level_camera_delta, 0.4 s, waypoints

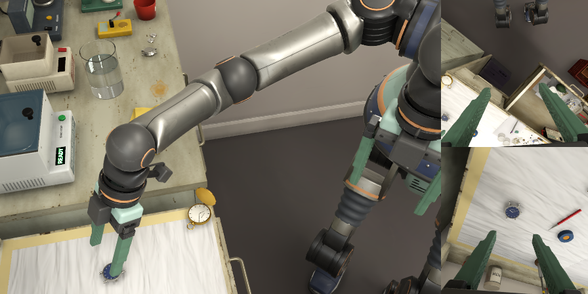R -199 663 332, -31 92 -25, 62 0 -78, 60. L 225 483 334, 0 100 0, 84 0 -55, 80. Camera 751, -1 76 65, 100 1 0

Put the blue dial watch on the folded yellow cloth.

R489564501500501500500 L500500500
